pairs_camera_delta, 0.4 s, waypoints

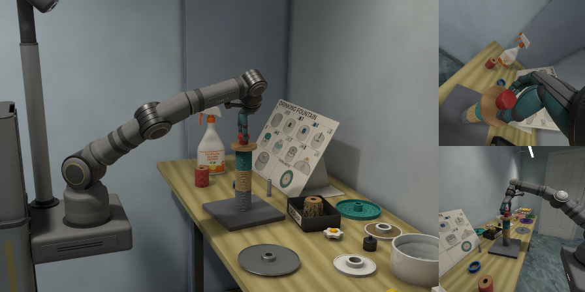R 78 -33 1692, 1 96 29, -10 -28 95, 46, tips 13 9 105, 18 68 105, 3 68 105. Base. Camera 722, 0 -96 -28

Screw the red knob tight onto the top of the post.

position x=+0 y=+0 z=+0 rotation rx=-0.1 ry=+8.7 rz=+2.6 grip=-27 thumb thumb_x=+0 thumb_y=+9 thumb_z=+0 index index_x=+0 index_y=-8 index_z=+0 middle middle_x=+0 middle_y=-7 middle_z=+1 | base forward=+0 left=+0 turn_left=+0.0
